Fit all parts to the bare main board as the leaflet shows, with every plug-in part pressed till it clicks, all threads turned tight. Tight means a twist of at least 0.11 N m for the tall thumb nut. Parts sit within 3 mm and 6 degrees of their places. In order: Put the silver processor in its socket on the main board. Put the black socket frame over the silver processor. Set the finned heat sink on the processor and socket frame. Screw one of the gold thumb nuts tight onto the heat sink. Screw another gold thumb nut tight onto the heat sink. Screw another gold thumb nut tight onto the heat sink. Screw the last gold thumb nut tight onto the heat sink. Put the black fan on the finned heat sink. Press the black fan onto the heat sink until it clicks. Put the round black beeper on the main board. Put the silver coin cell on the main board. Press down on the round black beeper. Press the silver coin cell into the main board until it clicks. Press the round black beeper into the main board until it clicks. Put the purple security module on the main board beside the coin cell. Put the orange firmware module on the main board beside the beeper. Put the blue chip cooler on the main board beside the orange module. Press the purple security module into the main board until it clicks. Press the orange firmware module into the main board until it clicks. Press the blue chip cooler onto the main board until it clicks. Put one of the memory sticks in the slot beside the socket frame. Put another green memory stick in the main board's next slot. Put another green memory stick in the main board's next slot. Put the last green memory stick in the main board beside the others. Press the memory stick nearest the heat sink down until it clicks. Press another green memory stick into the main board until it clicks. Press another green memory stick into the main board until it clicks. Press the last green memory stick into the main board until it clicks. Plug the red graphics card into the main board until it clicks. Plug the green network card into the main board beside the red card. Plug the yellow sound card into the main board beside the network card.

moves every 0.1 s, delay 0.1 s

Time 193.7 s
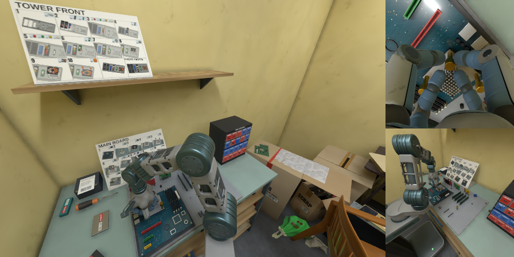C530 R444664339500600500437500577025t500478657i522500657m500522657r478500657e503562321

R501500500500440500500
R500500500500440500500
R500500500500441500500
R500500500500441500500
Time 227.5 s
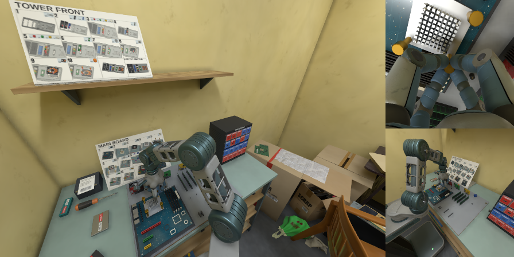C530 R450666365500600500505500600009t500485657i514500657m500514657r485500657e504566330

R500499499500557500500
R500499499500557500500m501462468
R500499499500556500500
R500499499500556500500
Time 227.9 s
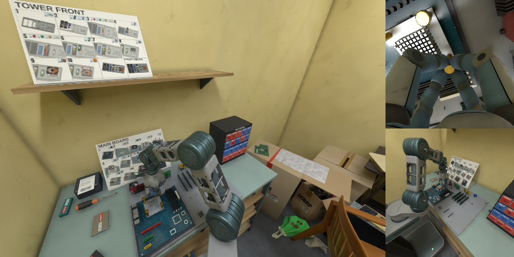C530 R451666365500600500577500563009t500485657i514500657m500514657r485500657e503565330

R500499499500557500500e501501500
R500499499500557500500
R500499499500556500500
R500499500500544500500
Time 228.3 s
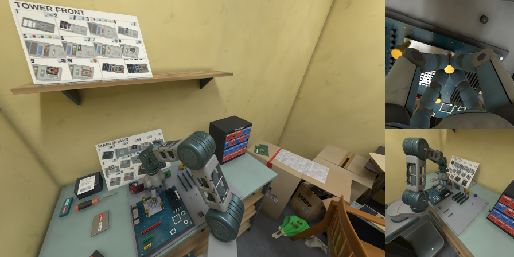C530 R451666365500600500599500486009t500485657i514500657m500514657r485500656e503565330

R500499500500522500500i461499470m501462468r538499470
R500499500500506500500
Rt500525484i463499473m501464471r536499472
Rt500519489i470499481m501471479r529499480
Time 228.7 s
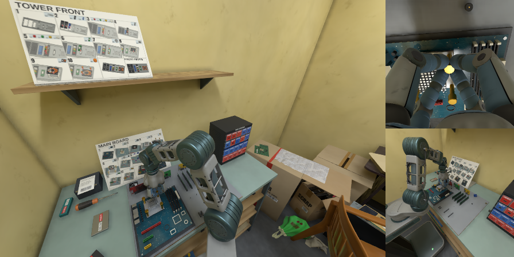C530 R451666365500600500594500466009t500485657i514500657m500514657r485500657e503565330

Ri471499482m501471480r528499481
Ri471499481m501471479r528499481
R499498500i470499481m501471479r528499481
Ri470499481m502471479r528499481
Ri470499481m502471479r528499481
Rt500522487i467499477m502467475r532499477
Rt500524485i463499473m501464471r535499473
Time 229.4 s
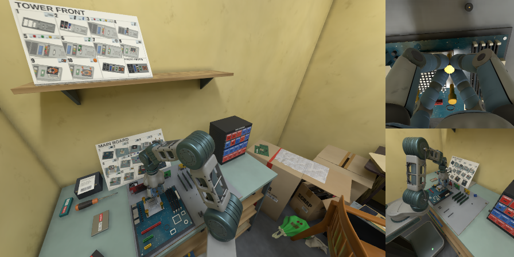C530 R451666365500600500594500467010t500485657i514500657m500514657r485500657e503565330

Rt500520489i470499480m501470479r529499480
Rt500507497i489500495m500489494r511500495
Rt500499500i501500500m500501500r499500500
Rt500497500i503500500m500503500r497500500
Rt500495500i504500500m500504500r495500500
R500499499i503500499
Rt500498500r497500500
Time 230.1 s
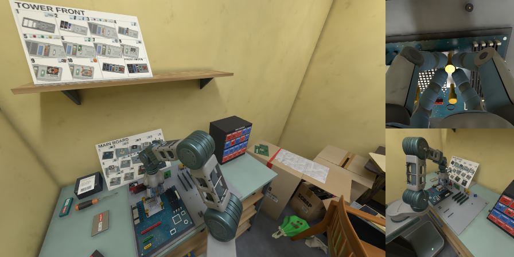C530 R450665365500600500594500467019t500480657i518500658m500519657r481500657e503565330

hold
Rr497500500
R500499500
R500498500500496500500
R500498500500477500500
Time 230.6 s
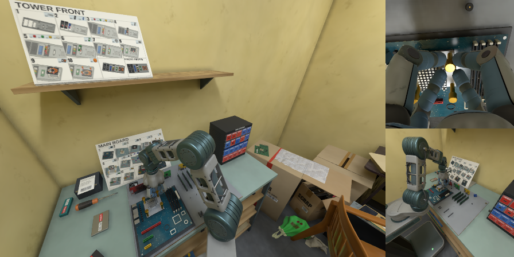C530 R450665365500600500595500469020t500480657i519500657m500519657r479500656e503565330

R500498500500457500500i502500501m500501500r500500501
R500499500500446500500t500499500m500502500
R500499500500444500500
R501500500500443500500
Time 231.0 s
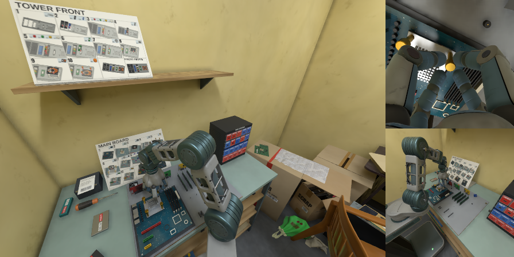C530 R450664365500600500592500538022t500479657i521500658m500521657r479500657e503565330

R501500500500443500500i501500500
R500500500500444500500e503504501
R500500500500444500500r499500500
R500500501500443500500
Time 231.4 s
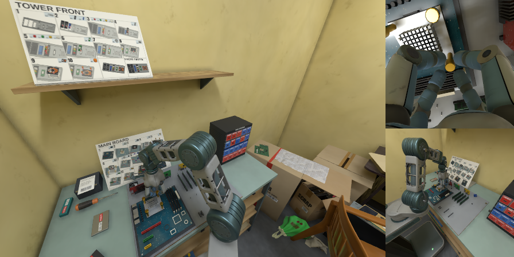C530 R450664365500600500534500594023t500479657i521500658m500521657r479500657e504566330

R500500501500443500500
R500500500500444499500
R500499500500444499500
R499499500500443500500
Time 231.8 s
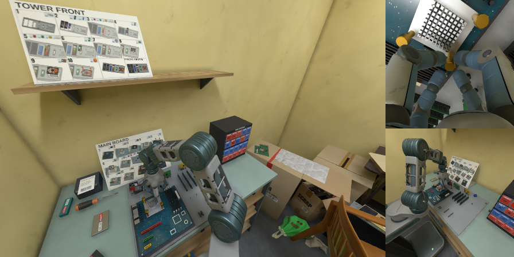C530 R450664365500600500454500589023t500479657i521500658m500521657r478500657e504566330

R500500500499443500500
R501500500500444500500
R500500500500444500500
R500500499500443500500e503504500
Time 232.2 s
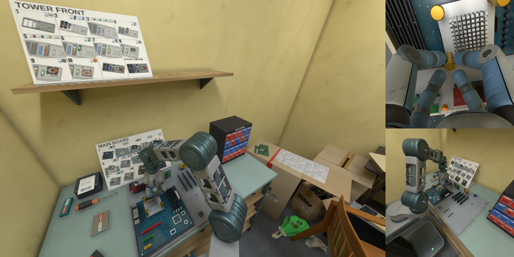C530 R450664365500600500403500525023t500479657i521500658m500521657r478500657e505566330

R500500500500443500500
R501500500500444500500
R499500500500444500500
R499500500500443500500
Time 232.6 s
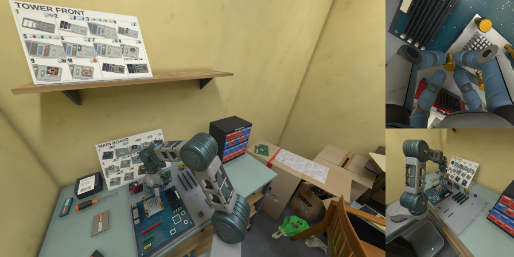C530 R451664365500600500416500446023t500479657i521500658m500521657r478500657e505567330

R500500500500443500500
R500500500500444500500
R500500500501444500500
R500500500500443500500
